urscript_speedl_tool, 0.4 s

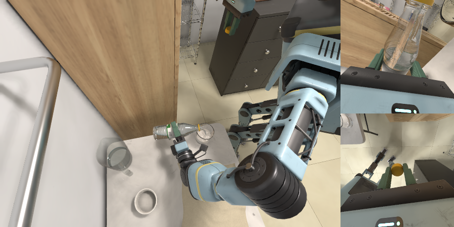R 236 390 617, 0 100 1, -39 0 92, 30. L 12 637 289, -28 4 96, 19 98 2, 60. Camera 750, -2 87 49, 100 2 0

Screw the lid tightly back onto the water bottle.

speedl(in_tool([0.000, 0.000, 0.000, 0.00, 0.00, 0.00]), a=5) # right
rq_move(203) # right
speedl(in_tool([0.019, -0.036, -0.004, -0.18, -0.01, -0.69]), a=5) # left
rq_move(125) # left
